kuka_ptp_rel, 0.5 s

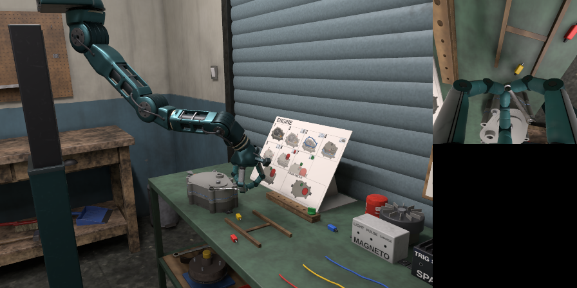R joints 52 39 48 29 -57 136, 462 -401 94, 2 5 -100, -96 28 -1, 9, tips 0 -11 136, 17 10 136, -7 4 137. Torso joints 833. Base. Camera -109 -1333 520, 44 87 -24, 89 -46 -5

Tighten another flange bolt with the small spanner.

PTP_REL {A1 0.02, A2 -0.15, A3 0.61, A4 -1.69, A5 0.35, A6 2.41}
GRIP(0.0)
SET_thumb({thumb_x 0.0, thumb_y -1.0, thumb_z 0.1})
SET_middle({middle_x 0.0, middle_y 0.0, middle_z 1.0})
